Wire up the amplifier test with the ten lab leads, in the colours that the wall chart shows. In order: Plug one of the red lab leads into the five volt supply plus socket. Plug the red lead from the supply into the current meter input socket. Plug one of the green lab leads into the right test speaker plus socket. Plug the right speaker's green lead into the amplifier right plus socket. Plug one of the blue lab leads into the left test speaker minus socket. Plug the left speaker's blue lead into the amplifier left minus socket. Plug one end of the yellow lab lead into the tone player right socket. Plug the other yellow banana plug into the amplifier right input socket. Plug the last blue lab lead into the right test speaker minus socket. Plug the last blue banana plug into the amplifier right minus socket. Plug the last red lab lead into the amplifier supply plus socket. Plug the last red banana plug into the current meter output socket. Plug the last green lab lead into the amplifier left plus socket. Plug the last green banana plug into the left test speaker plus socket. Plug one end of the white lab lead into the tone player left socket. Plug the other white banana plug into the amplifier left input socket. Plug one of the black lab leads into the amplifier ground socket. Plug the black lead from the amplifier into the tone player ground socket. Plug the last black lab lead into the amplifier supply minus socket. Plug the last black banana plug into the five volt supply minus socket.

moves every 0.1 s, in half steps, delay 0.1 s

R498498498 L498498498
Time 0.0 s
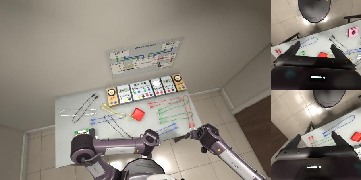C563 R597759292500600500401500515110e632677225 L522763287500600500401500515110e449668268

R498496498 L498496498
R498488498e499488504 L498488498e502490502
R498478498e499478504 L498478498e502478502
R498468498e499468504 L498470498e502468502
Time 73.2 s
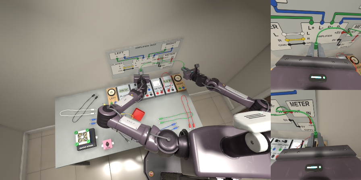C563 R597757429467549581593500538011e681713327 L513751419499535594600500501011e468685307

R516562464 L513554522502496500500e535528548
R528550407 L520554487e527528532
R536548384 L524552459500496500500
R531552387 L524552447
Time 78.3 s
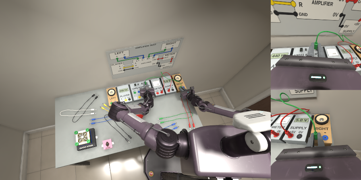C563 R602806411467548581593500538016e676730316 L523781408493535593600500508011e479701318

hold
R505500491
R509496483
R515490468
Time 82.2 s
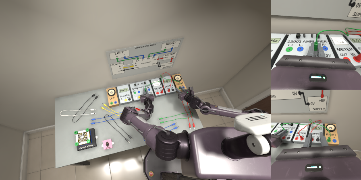C563 R589780397467548581593500538027e683725316 L524806406490532594599500511011e493720319

hold
hold
L500530498
L500534498
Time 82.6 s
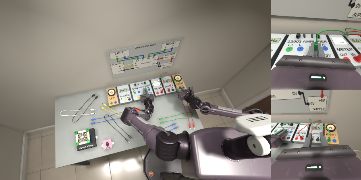C563 R589780397467548581593500538027e683725316 L524806406490531594599500511011e493721319

L500536498
hold
hold
L500520498
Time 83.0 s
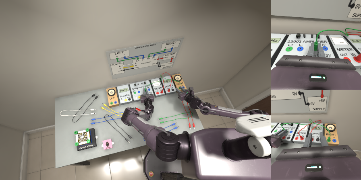C563 R589780396467548581593500538027e683725316 L524806406489530595599500511011e494722319

L500506498
L502500498
L502496498
L502494498
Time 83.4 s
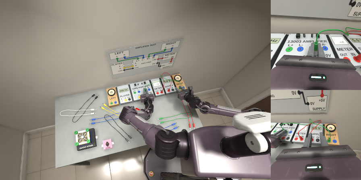C563 R589781398467548581593500538027e683725316 L524806406490534594599500511011e492720319

hold
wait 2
L502494498500500500516
hold
hold
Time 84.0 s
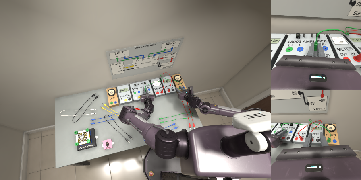C563 R589780397467548581593500538027e684725316 L524806406490534594599500510011e491719319

hold
hold
hold
R502500498 L501502494
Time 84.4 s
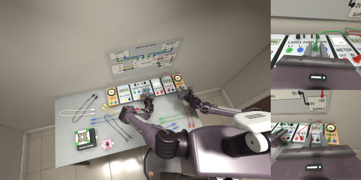C563 R589780397467548581593500538027e684725316 L524805406490534594599500510027e491719319

R509502497499498496500 L501500490
R519506495498496488500 L505496482e498494502
R536510491495490477500 L511490467e494492501
R556516488495484469500 L521484455498500498500e490492497
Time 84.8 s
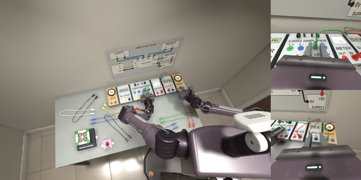C563 R591781397468552580591494540027e685724316 L525805404490534593599500510027e491718319

R581520486498476461500 L545482442494500487500e487490494
R598524480499468455500 L570478438488500472500
R608522478501464454500 L595480444479496450500
R610518478503462456500 L616482455472494433500
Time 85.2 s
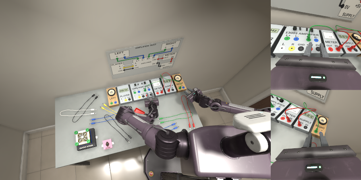C563 R610786393471563572576468557027e696715314 L536801391496543590598485511027e487716317

R604514479498466461500 L621484464466490432500
R596512480493472463500 L619484473463486436500
R588508479489476464500 L618486479465482440500e514514504
R584506478485478467500 L616488483464480446500
